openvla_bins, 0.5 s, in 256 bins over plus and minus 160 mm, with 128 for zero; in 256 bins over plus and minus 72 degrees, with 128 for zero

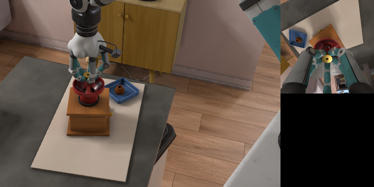R -156 -55 1079, -7 76 65, -99 0 -11, 22, tips 0 -19 146, 18 -6 147, 11 16 146, -11 15 146, -18 -6 146. Camera 868, 7 -76 -65

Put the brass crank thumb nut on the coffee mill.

127 128 128 121 203 193 11 128 128 128 128 128 128 128 128 128 128 128 128 128 128 128
